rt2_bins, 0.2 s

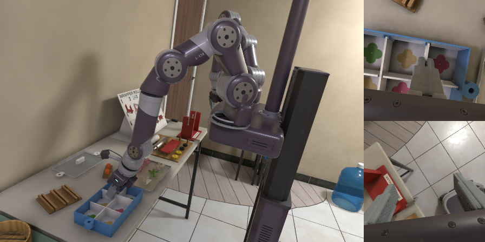R 208 -417 231, -16 -42 -89, -94 35 0, 94. L 392 334 41, 43 3 -90, 6 -100 -1, 2. Base. Camera -31 905 575, 31 -89 -32, -92 -37 13

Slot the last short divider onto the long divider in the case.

0 128 128 128 128 128 128 0 128 128 125 128 128 128 255 128 128 128
